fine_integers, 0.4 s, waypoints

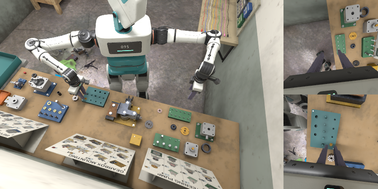R 293 -326 75, 0 0 -100, 94 -35 0, 25. L 401 400 213, -1 0 -100, 94 -34 -1, 60. Base. Camera 853 30 1090, -47 6 -88, 8 100 2
29259,-32622,7507,25766,17963,27,2494,40055,39993,21284,-25713,-18004,96,5982,0,0,0

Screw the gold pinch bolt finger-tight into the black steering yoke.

29461,-32501,3925,26212,17293,40,2494,40057,39993,21282,-25713,-18002,96,5982,1,0,-1
